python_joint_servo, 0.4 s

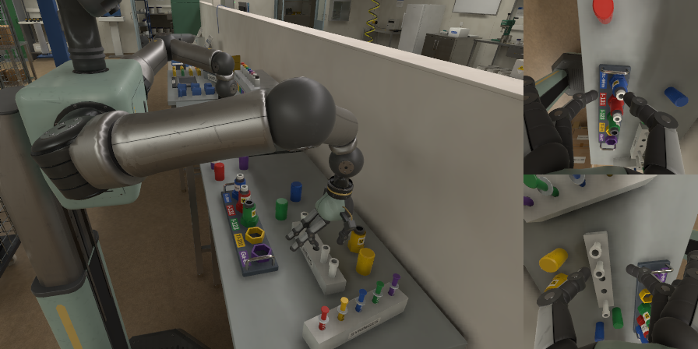R joints 109 23 -124 89 -66 21 -28, 566 -161 166, -7 0 -100, -100 -3 7, 53, tips 0 -40 145, 23 102 129, 0 31 147, -23 98 133. L joints 128 74 -127 131 -83 7 -34, 379 361 207, 0 -1 -100, 100 2 0, 37, tips 0 29 145, 23 -102 129, 0 -27 146, -23 -102 130. Torso joints 823. Base. Camera 248 -739 721, 20 85 -49, 98 -22 2
right.servo_j([1.904, 0.405, -2.159, 1.549, -1.156, 0.372, -0.487])
right.gripper.move(0.053)
right.move_thumb(0.000, -0.040, 0.145)
right.move_index(0.023, 0.102, 0.129)
right.move_middle(0.000, 0.031, 0.147)
right.move_ring(-0.023, 0.098, 0.133)
left.servo_j([2.231, 1.298, -2.212, 2.295, -1.446, 0.127, -0.598])
left.gripper.move(0.037)
left.move_thumb(0.000, 0.029, 0.145)
left.move_index(0.023, -0.102, 0.129)
left.move_middle(0.000, -0.027, 0.146)
left.move_ring(-0.023, -0.102, 0.130)
torso.move(0.823)
base.move(0.000, 0.000, 0.000)

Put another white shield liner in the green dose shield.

right.servo_j([1.823, 0.365, -2.196, 1.432, -1.105, 0.361, -0.534])
right.gripper.move(0.037)
right.move_thumb(0.000, -0.033, 0.145)
right.move_index(0.023, 0.103, 0.129)
right.move_middle(0.000, 0.030, 0.146)
right.move_ring(-0.023, 0.103, 0.129)
left.servo_j([2.354, 1.317, -2.311, 2.289, -1.464, 0.148, -0.637])
left.gripper.move(0.038)
left.move_thumb(0.000, 0.028, 0.145)
left.move_index(0.023, -0.102, 0.130)
left.move_ring(-0.023, -0.103, 0.128)
